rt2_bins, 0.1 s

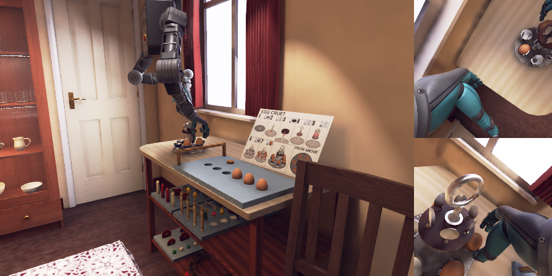R 185 -124 96, 0 0 -100, 95 30 0, 55, tips 15 12 125, 24 82 125, 6 82 125, -10 40 66. L 143 242 243, -70 11 -71, -71 5 70, 96, tips 15 12 123, 21 -106 124, 4 -106 125, -13 -107 122. Base. Camera -224 -1690 436, 27 94 -21, 96 -28 -1

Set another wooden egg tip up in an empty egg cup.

0 129 113 132 128 128 130 109 128 128 128 128 128 128 128 128 128 128 128 128 128 128 128 128 128 128 0 128 128 128 128 128 128 128 128 128 128 128 128 128 128 128
